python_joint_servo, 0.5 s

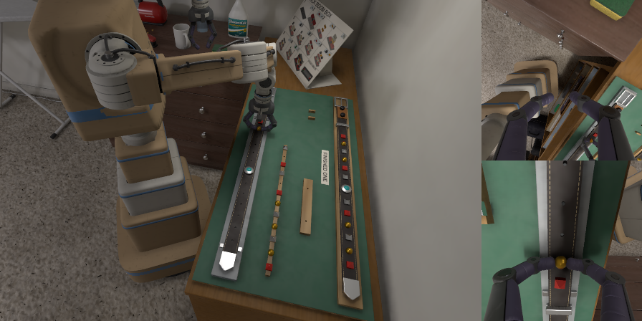R joints 91 -1 -117 65 -64 11 8, 438 -102 28, 0 0 -100, -87 49 0, 14, tips 0 -17 129, 0 14 130. L joints 128 35 -114 130 -69 21 3, 308 237 213, 0 0 -100, 100 1 0, 25, tips 0 21 146, 0 -20 147. Torso joints 514. Base. Camera 102 -813 757, 23 61 -76, 95 -31 4
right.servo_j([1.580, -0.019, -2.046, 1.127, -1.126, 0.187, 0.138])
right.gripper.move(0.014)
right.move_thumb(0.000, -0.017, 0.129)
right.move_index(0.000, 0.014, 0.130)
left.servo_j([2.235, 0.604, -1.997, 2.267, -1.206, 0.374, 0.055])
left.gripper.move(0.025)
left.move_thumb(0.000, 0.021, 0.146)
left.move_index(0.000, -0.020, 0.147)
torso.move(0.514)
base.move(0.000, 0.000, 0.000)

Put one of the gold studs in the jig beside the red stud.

right.gripper.move(0.023)
right.move_thumb(0.000, -0.020, 0.130)
right.move_index(0.000, 0.019, 0.130)
